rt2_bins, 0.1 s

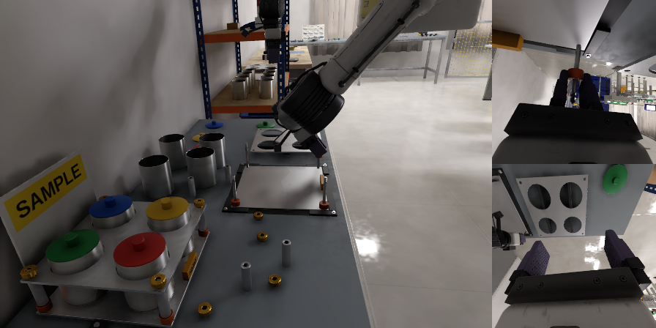R 331 -338 325, 0 0 -100, 0 -100 0, 94. L 208 -28 71, -61 9 -79, -15 -99 0, 22. Base. Camera 421 908 471, 3 -91 -42, -100 0 -5

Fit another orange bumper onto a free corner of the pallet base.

0 128 128 128 128 128 128 0 128 128 120 128 128 128 218 128 128 128
